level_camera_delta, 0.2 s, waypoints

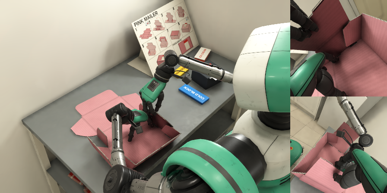R 37 831 835, 7 100 6, -76 9 -64, 3, tips 15 34 123, 24 52 125, 7 53 124, -10 42 56, -22 42 51. L -16 969 849, 0 100 7, -72 5 -69, 96, tips 14 13 121, 24 -106 124, 6 -107 125, -10 -40 66, -22 -39 59. Base. Camera 983, 0 67 74, 100 0 0

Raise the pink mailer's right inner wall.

R500501502500500500508t500496500i500510500m500508500r500498502l501498502 L500512497498500500493t503495502i500500500m500501501r500500500l500499499 B500500500
